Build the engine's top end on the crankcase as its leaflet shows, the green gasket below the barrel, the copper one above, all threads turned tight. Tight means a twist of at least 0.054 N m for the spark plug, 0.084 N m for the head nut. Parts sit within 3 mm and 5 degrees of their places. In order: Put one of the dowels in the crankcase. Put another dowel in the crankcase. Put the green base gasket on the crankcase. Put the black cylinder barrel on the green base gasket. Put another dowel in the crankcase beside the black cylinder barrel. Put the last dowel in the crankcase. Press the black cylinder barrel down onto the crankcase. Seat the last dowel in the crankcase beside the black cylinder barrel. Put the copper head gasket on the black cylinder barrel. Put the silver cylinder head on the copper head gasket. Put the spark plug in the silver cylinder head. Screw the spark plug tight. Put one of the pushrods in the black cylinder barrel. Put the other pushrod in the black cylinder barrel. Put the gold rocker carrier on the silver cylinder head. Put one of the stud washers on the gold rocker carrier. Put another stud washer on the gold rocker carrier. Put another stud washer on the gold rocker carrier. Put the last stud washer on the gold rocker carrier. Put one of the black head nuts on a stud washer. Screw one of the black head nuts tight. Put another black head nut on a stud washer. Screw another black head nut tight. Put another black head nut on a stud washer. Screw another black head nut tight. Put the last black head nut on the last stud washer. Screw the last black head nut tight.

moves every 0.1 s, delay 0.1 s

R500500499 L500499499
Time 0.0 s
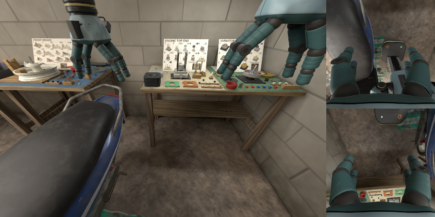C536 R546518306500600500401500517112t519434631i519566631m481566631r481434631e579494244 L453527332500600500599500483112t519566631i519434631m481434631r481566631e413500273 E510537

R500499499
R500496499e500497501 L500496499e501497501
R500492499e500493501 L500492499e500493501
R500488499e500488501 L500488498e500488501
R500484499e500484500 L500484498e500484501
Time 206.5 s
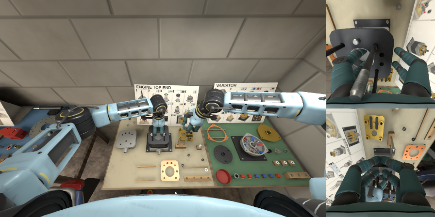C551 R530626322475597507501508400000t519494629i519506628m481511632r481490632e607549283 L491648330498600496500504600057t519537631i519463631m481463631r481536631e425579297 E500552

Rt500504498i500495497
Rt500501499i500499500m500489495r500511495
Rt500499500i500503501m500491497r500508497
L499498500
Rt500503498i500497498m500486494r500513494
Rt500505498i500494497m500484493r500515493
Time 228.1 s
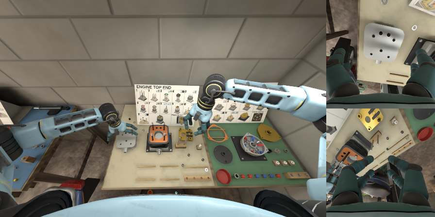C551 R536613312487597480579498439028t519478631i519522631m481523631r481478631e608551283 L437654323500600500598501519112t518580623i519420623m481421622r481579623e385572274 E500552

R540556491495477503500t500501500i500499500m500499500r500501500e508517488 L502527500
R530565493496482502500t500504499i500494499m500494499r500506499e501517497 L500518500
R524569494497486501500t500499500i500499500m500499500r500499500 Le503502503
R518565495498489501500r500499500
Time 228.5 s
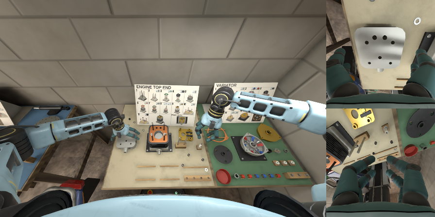C551 R550630309489595470593500464023t519481631i519520631m481520631r481480631e612557277 L438663323499600500600501504112t518580623i519420623m481421622r481580623e388575276 E500552

R513558496499492500500i500501500r500498500
R508547497
R504535497501498500500
R501521498
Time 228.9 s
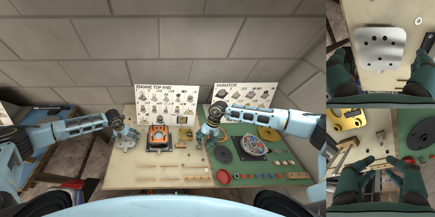C551 R555650307491594466597500475023t519480631i519519631m481519631r481480631e609563279 L438664323500600500600500504112t518580623i519420623m481421622r481580623e388575276 E500552

hold
R500503499
hold
hold
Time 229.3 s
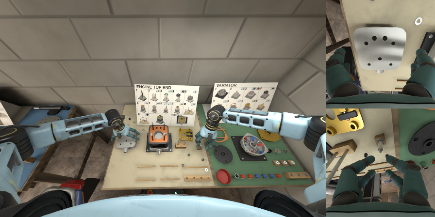C551 R556655307491594467597500475023t519480631i519520631m481519631r481480631e608565280 L438663323500600500600500504112t518580623i519420623m481421622r481580623e388575276 E500552

L500505499
L500511499
L499515499
L500516499
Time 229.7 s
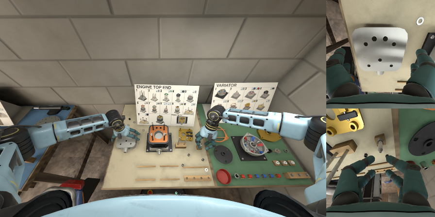C551 R556655307491594467597500475023t519480631i519520631m481519631r481480631e608565279 L438666323499600500600501505112t518580623i519420623m481421622r481580623e388576276 E500552

L500515498
L500513498
L499509499
hold
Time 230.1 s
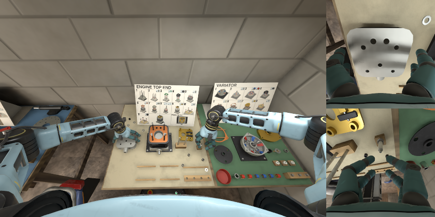C551 R556655307491594467597500475023t519480631i519520631m481519631r481480631e609565279 L438671323499600500600501504112t518580623i519420623m481421622r481580623e390578277 E500552

hold
Lt500494504i500507504m500504503r500492505
Lt500488508i500513508m500510507r500486508
Lt500488508m500510507
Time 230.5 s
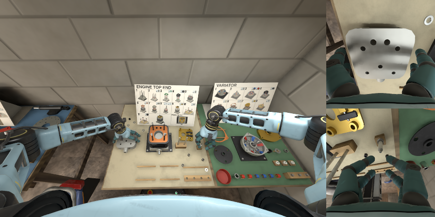C551 R556655307491594467597500475023t519480631i519520631m481519631r481480631e609565279 L438671323499600500600501504112t519577624i519423624m481422623r481577625e390578277 E500552

Lt500488505i500511505m500511506r500487504
Lt500489502i500499500m500512504r500499500
L500500499t500492503i500510504m500509503r500491503
Lt500479506i500533508m500530507r500469507
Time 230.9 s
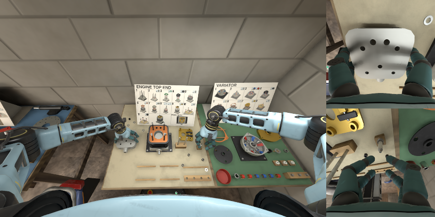C551 R555655307491594467597500475023t519480631i519520631m481519631r481480631e608565280 L438671323499600500600501504112t519567630i519428628m481430629r481568629e390578277 E500552

Lt500465506i500556505m500552505r500446504
Lt500459505i500563502m500559503r500441501
hold
Lm500559502
Li500560502
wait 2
L499490499
L500477499
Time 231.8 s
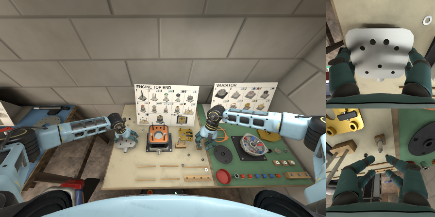C551 R555655307491594467597500475023t519480631i519520631m481519631r481480631e608565280 L438671323499600500600501504112t519565631i519431629m481432629r481565630e390578277 E500552

L504459499
L510446499
L516435498
L520431498
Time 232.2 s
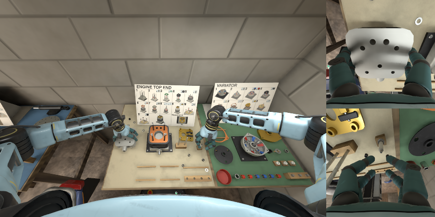C551 R556655307492594467597500475023t519480631i519520631m481519631r481480631e609565279 L439662322500600500600500504112t519565631i519431629m481432629r481565631e388575275 E500552

L523430498499500500500
L524431499
L525431499
L527432498e508480517
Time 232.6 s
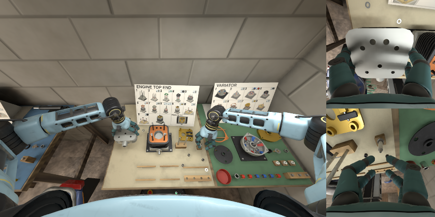C551 R556655307491594467597500475023t519480631i519520631m481519631r481480631e609565279 L446640323500600500600500505112t519565631i519431629m481432629r481565631e386568277 E500552

L533436497500501500500e513482521
L540442496e522485527
L550453496500502500500e532489533
L559464496e540493536
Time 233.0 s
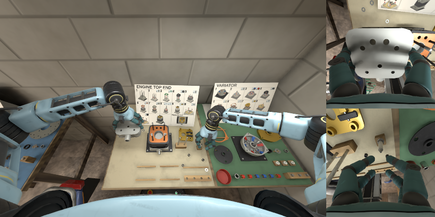C551 R556655307492594467597500475023t519480631i519520631m481519631r481480631e609565279 L456620322500600500600500504112t519564631i519431629m481432629r481565631e390563283 E500552

L565476495i500561501m500558502e549496537
L567485495500501500500e553499534
L565494494500502500500e554501529
L558500495e549503522
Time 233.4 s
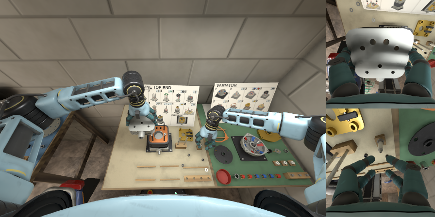C551 R555655307491594467597500475023t519480631i519520631m481519631r481480631e608565279 L476611321499600500600501503112t519565631i519431629m481432629r481565631e404561295 E500552

L540509496e535506513
L521515497e518508505
L507513497e506506501
Le502503500
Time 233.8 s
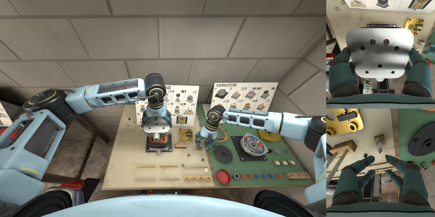C551 R555655307491594467597500475023t519480631i519520631m481519631r481480631e608565279 L491614320499600499600501501112t519565631i519431629m481432629r481565631e417563300 E500552

hold
L499498498
hold
hold
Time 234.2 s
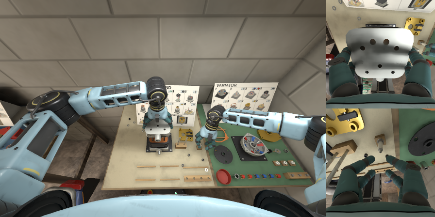C551 R555655307491594467597500475023t519480631i519520631m481519631r481480631e609565279 L492616320499600500600501501112t519565631i519431629m481432629r481565631e418564300 E500552

hold
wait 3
L498497498
hold
hold
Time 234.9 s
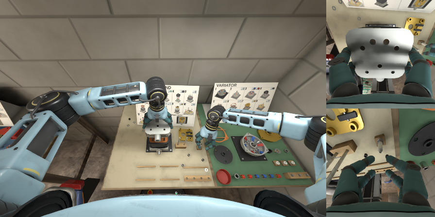C551 R555655307491594467597500475023t519480631i519520631m481519631r481480631e608565279 L491616320499600500600501501112t519565631i519431629m481432629r481565631e418564300 E500552

hold
L499496499
L500495499
L500497499
L500500498i500562501m500559502
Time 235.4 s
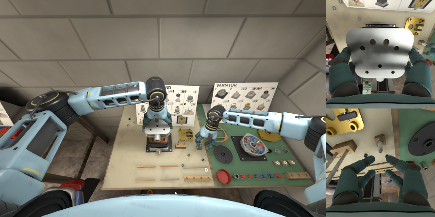C551 R555655307491594467597500475023t519480631i519520631m481519631r481480631e608565279 L491616320499600500600501501112t519565631i519431629m481432629r481565631e418564300 E500552

L499503498
L499504498
L499504499
L499504499
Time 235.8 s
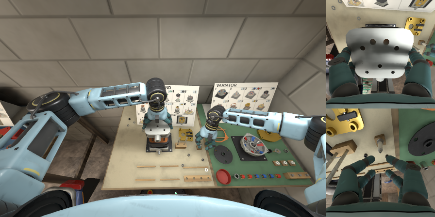C551 R555655307491594467597500475023t519480631i519520631m481519631r481480631e608565279 L491618320499600500600501501112t519565631i519431629m481432629r481565631e418565300 E500552

hold
hold
hold
hold
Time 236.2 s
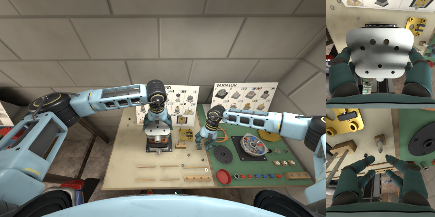C551 R555655307491594467597500475023t519480631i519520631m481519631r481480631e608565279 L491620320499600500600501501112t519565631i519431629m481432629r481565631e418565300 E500552

L499506498
L499515498
L499523498
L499526498
L499526498
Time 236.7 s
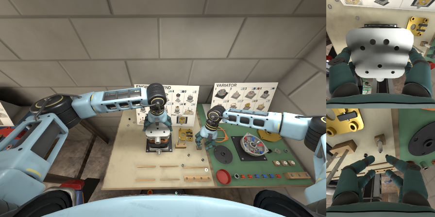C551 R555655307491594467597500475023t519480631i519520631m481519631r481480631e608565279 L491624320499600500600501501112t519565631i519431629m481432629r481565631e418567299 E500552

L499524498
L499519498
L499514499
L499511499
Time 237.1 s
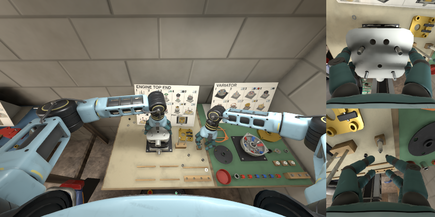C551 R555655307491594467597500475023t519480631i519520631m481519631r481480631e608565279 L491633320499600500600501501112t519565631i519431629m481432629r481565631e418571299 E500552

L499511499t500471505i500548505m500544505r500457504
L499508498t501494502i500512504m500511504r500491503
L499506499500501500500t502507498i500491496m500494498r500508497
Lt502515493i500482490m500485493r500517492
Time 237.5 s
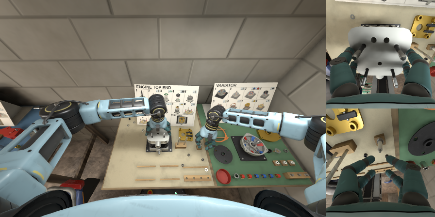C551 R555655307491594467597500475023t519480631i519520631m481519631r481480631e608565280 L491636320499600500600501501110t516563632i519436631m481436631r481562632e419573299 E500552

Lt502513492
Lt501508495i500491495m500491495r500509495
Li500499500m500497498
Lm500500499
